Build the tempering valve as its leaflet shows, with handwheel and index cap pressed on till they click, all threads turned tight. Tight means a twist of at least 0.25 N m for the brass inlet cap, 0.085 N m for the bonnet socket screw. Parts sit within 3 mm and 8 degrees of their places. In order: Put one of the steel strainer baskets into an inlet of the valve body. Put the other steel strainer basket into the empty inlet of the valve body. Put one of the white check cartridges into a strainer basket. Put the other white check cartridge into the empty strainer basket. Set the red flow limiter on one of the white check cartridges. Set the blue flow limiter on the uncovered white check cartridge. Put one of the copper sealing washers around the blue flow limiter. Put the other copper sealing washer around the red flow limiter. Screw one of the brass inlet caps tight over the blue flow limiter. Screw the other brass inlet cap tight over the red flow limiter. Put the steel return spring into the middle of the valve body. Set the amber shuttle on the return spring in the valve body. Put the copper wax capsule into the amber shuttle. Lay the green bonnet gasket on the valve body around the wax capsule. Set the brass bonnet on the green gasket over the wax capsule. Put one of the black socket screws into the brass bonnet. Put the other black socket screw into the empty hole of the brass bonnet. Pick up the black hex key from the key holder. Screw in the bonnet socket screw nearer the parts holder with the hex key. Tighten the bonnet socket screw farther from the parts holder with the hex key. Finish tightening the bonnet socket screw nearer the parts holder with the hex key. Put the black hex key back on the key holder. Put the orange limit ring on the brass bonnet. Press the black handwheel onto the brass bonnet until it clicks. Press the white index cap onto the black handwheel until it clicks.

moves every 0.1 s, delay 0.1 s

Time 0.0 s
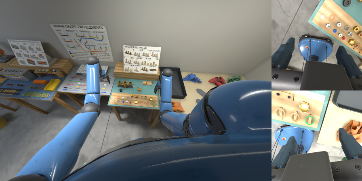C555 R560678375500600500594500533094e552644299 L432652375500600500594500533094e440618299 E481556

hold
B501500499
B504499495
R500500500 L500500500 B509497490
B513496486
B517495482
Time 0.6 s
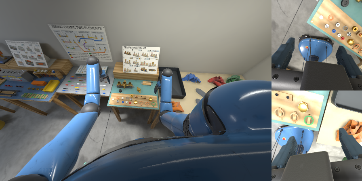C554 R560678375500600500594500533094e553645300 L432652375500600500594500533094e440618300 E481556

B520494477
B523493473
B526492471
B528491469
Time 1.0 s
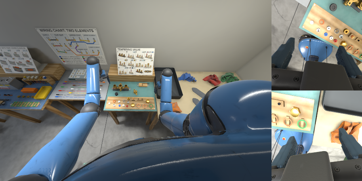C555 R560678375500600500594500533094e553644300 L432652375500600500594500533094e441618301 E481556

B530490466
B531490464
B531490464
B531490464
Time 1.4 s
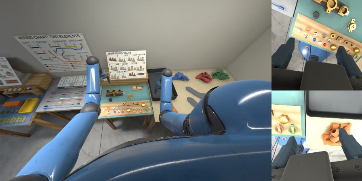C555 R560678375500600500594500533094e553644299 L432652375500600500594500533094e440618299 E481556

B531490464
B531490466
B529490468
B527491469
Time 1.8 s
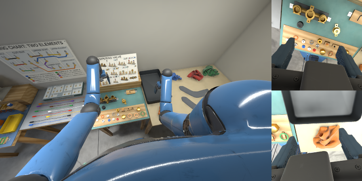C555 R560678375500600500594500533094e553644300 L432652375500600500594500533094e441618302 E481556

B524493472
B521494476
B518494480
B514495483
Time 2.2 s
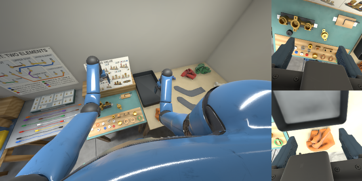C555 R560678374500600500594500533094e553644299 L432652374500600500594500533094e440618300 E481556

B510497488
B506499493
hold
hold
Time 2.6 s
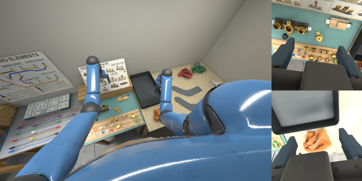C555 R559678374500600500594500533094e552644298 L431652375500600500594500533094e439618298 E481556

hold
hold
hold
hold
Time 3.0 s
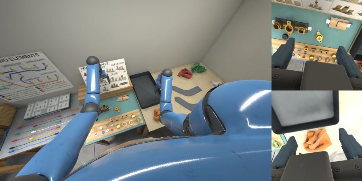C555 R560678375500600500594500533094e553644300 L432652375500600500594500533094e440618300 E481556

E503501
E521503
E551508
E581512
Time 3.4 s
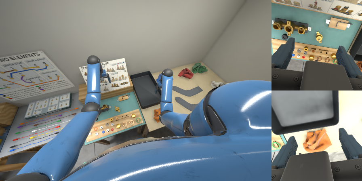C555 R566678372500600500596500529094e555644297 L438652378500600500596500529094e443618302 E484556

E597515
E592514
E567510
hold
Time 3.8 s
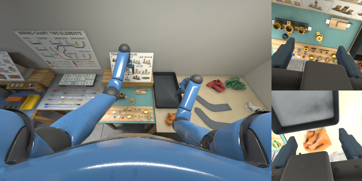C558 R613677339500600500600500490094e575643273 L497651393500600500600500490094e472617321 E506559

hold
hold
hold
hold
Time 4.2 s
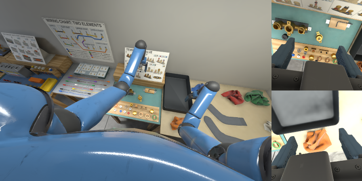C559 R621677329500600500598500482094e578643267 L510651393500600500598500482094e480617323 E511560

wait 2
R500502500 L500502500
R500509500e500509500 L500509500e500509500
R500518499e500518500 L500518499e500518500
R500522499e500522500 L500522500e500522500
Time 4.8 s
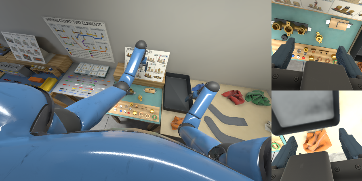C559 R621678329500600500598500482094e578642267 L511652393500600500598500482094e480615323 E511560

R500520500e500521500 L500520501e500521500
R500516500e500519501 L500515500e500518501
R499508500e500511501 L500507499e500510500
hold
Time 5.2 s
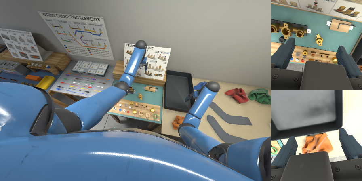C559 R621677329500600500598500482094e577643267 L510651393500600500598500482094e480617323 E511560

hold
hold
R500500500
R500500501500500500460 L499501500500500500460
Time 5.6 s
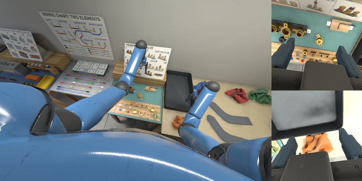C559 R621677329500600500598500482094e578643267 L511651393500600500598500482094e480617323 E511560

R497504507500500500460 L498509496500500500460
R492509514500500500460 L496520490500500500460
R487514522500500500460 L494531484
R484517527500500500463 L493539480500500500460
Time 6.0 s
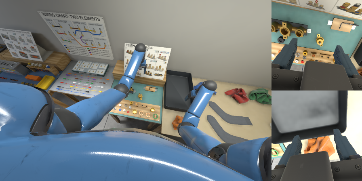C559 R618681335500600500598500482058e577643270 L509659389500600500598500482068e478622319 E511560

R486515524 L491540476500500500460
R491510518 L490536473500500500465
R495505509 L488530467
R498502502 L486526461
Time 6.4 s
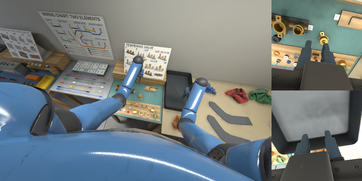C559 R614686343500600499598500482036e577641273 L505674379500600500598500482019e474631309 E511560

L485524458
L485524457
L485524458
L485525458
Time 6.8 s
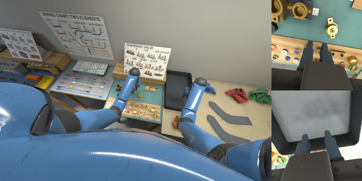C559 R614686343500600500598500482036e576641274 L499684361500600500598500482019e467642292 E511560

L484525458
L484525458
L485523459
L486522461
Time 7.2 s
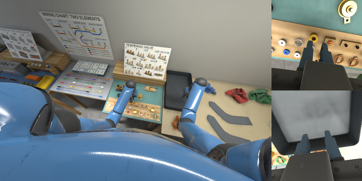C559 R614686343500600500598500482036e576641274 L491697340500600500598500482019e456649269 E511560

L489518469
L493513479
L496507489
hold
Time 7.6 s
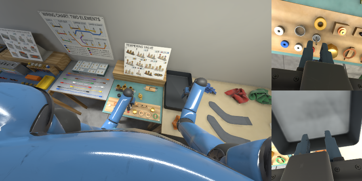C559 R614686343500600500598500482036e576641274 L488703330500600500598500482019e452650259 E511560

hold
hold
L500507499
L500515499
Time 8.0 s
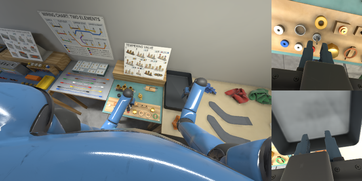C559 R614686343500600500598500482036e576641274 L488703330500600500598500482019e452650259 E511560

L500515499
L500511500
L500506500
hold
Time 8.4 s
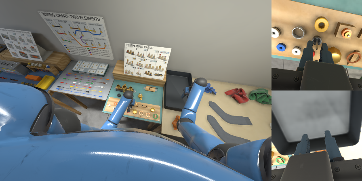C559 R614686343500600500598500482036e576641274 L488709329500600500598500482019e451650258 E511560

hold
L500499500500500500481
hold
hold
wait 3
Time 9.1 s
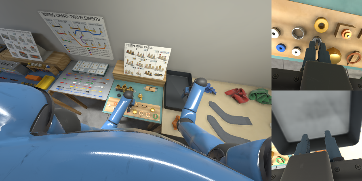C559 R614686343500600500598500482036e576641274 L488709329500600500598500482005e451650258 E511560

hold
hold
L500491501
L500482505
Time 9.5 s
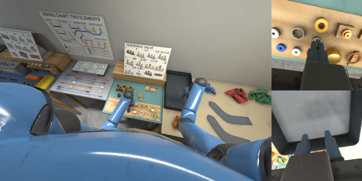C559 R614686343500600500598500482036e576641274 L488708330500600500598500482004e452650259 E511560

L500478516
L500479528
L500481538
L500484544
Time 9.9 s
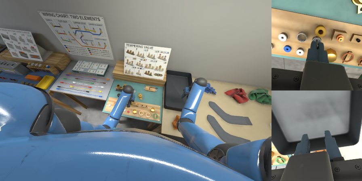C559 R614686343500600500598500482036e576641274 L488699339500600500598500482004e454650265 E511560

L500485546
L500486546
L500486546
L500486545
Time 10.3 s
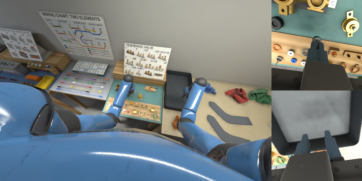C559 R614686343500600500598500482036e576641274 L488693359500600499598500482004e460647282 E511560

L500490543
L501495538
L500500527
L500503515
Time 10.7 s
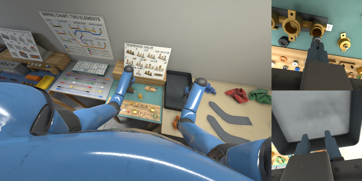C559 R614686343500600500598500482036e576641273 L488690377500600499598500482004e465638301 E511560

L500502506
hold
hold
hold
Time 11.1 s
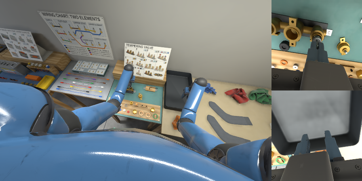C559 R614686343500600500598500482036e576641274 L488691379500600500598500482004e465638303 E511560

L500506499
L500511499
L500513499
L500513500
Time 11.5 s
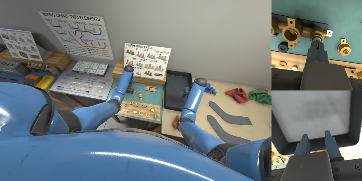C559 R614686343500600500598500482036e576641274 L488695379500600500598500482004e465638302 E511560

L500513500
L500512500
L500511499
L500509500500500500511
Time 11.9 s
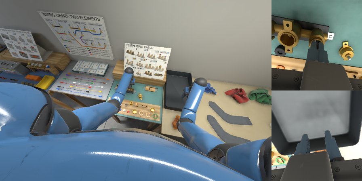C559 R614686343500600500598500482036e576641274 L488700379500600500598500482004e465638303 E511560

hold
L500501500
hold
hold
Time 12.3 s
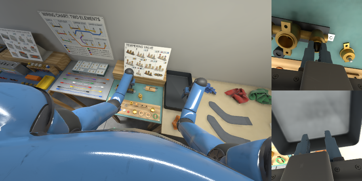C559 R614686343500600500598500482036e576641274 L488702379500600500598500482015e465638303 E511560

hold
L500492499
L498485497
L492486489
L484492479
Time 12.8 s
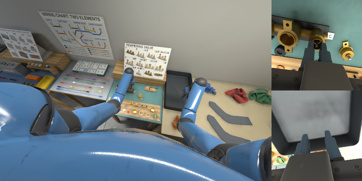C559 R614686343500600500598500482036e576641274 L487698378500600500598500482015e465638302 E511560

L476499469
L472503463500500500504
L470505460
L470506459500500500500
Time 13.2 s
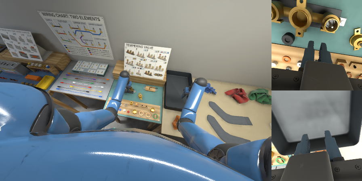C559 R614686343500600500598500482036e576641274 L477697364500600500598500482015e457646284 E511560

L470506459
L470506460
L470506461
L470506460
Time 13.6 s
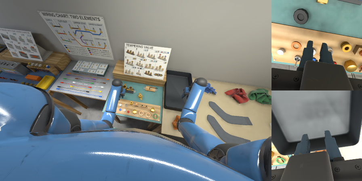C559 R614686343500600500598500482036e576641274 L463700346500600500598500482019e452650265 E511560

L471505462
L474505465
L480504472
L486503481
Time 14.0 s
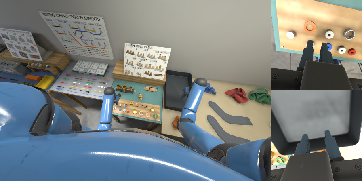C559 R614686343500600500598500482036e576641274 L453702331500600500598500482019e452650252 E511560

L493501492
L498500498
hold
hold
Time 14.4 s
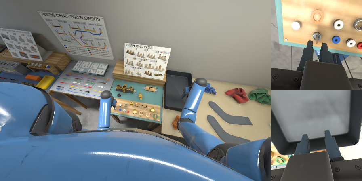C559 R614686343500600500598500482036e576641274 L449703326500600500598500482019e452649247 E511560

L500508500
L500516500
L500516500
L500511500
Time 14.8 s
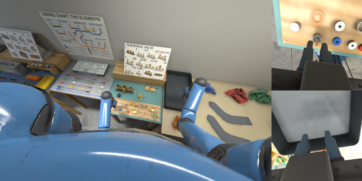C559 R614686343500600500598500482036e576641274 L449706326500600500598500482019e452649247 E511560

L500505500
hold
L500500500
L500500500500500500481
hold
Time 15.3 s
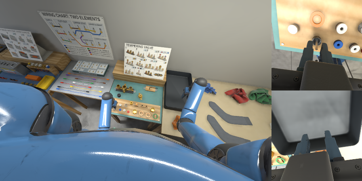C559 R614686343500600500598500482036e576641274 L449709326500600500598500482019e452649247 E511560

hold
hold
hold
hold
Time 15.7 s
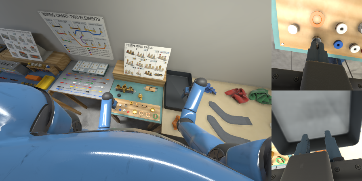C559 R614686343500600500598500482036e576641274 L449709326500600500598500482004e452649247 E511560

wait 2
L500492503
L501485508
L502483522
L504483537
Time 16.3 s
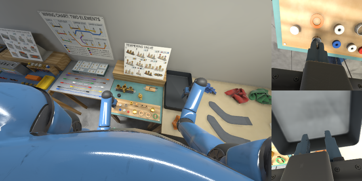C559 R614686343500600500598500482036e576641274 L449704331500600500598500482004e452650252 E511560

L505483547
L505484551
L505484552
L505483551
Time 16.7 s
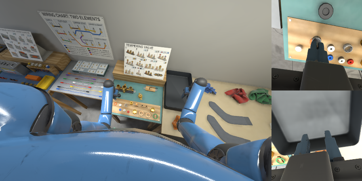C559 R614686343500600500598500482036e576641274 L451698350500600500598500482004e451650268 E511560

L505483550
L505484550
L505487548
L504492544
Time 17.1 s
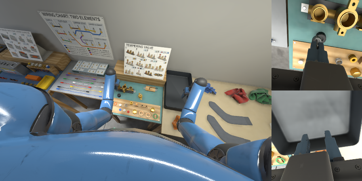C559 R614686343500600500598500482036e576641274 L453691375500600499598500482004e452642296 E511560

L503498532
L502502519
L501503508
hold
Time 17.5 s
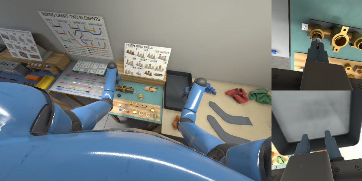C559 R614686343500600500598500482036e576641273 L454691384500600499598500482004e453638304 E511560

hold
hold
hold
hold
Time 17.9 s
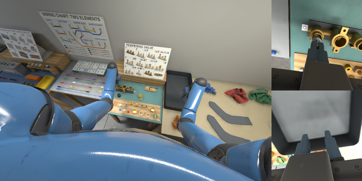C559 R614686343500600500598500482036e576641274 L454691385500600500598500482004e453637305 E511560

L500505501
L500510501
L500512500
L500513500
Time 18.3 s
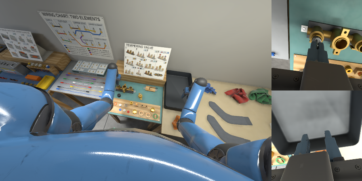C559 R614686343500600500598500482036e576641274 L454694385500600500598500482004e453637305 E511560

L500513500
L500513500
L500511500
L500508499500500500511
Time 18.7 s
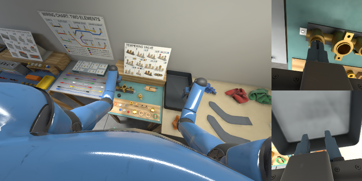C559 R614686343500600500598500482036e576641274 L454700385500600500598500482004e453637305 E511560

L500504500
hold
hold
hold
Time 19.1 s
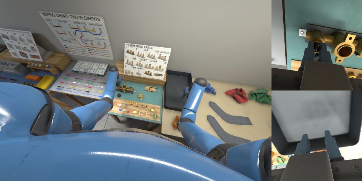C559 R614686343500600500598500482036e576641274 L454701385500600500598500482015e453637306 E511560

hold
hold
hold
L500499499
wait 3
L500492499
L500486496
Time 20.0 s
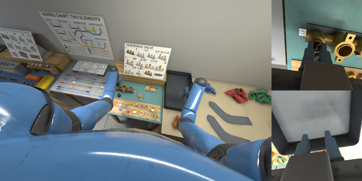C559 R614686343500600500598500482036e576641274 L454701385500600500598500482015e453637305 E511560

L502487487
L504493476
L506501464
L507508456500500500523
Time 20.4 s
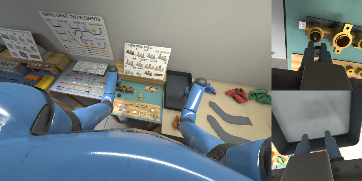C559 R614686343500600500598500482036e576641274 L456697377500600500598500482015e453642295 E511560

L507513453
L507515453
L508516454
L508516455
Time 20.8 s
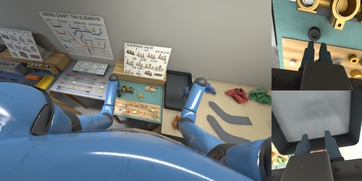C559 R614686343500600500598500482036e576641274 L459702357500600500598500482019e453649275 E511560

L507515457
L506513460
L505510469
L503507479
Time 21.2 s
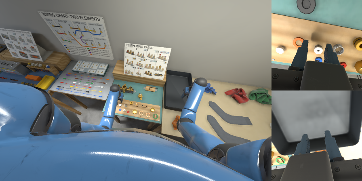C559 R614686343500600500598500482036e576641274 L462708341500600500598500482038e452650261 E511560

L502504490
L501501497
hold
hold
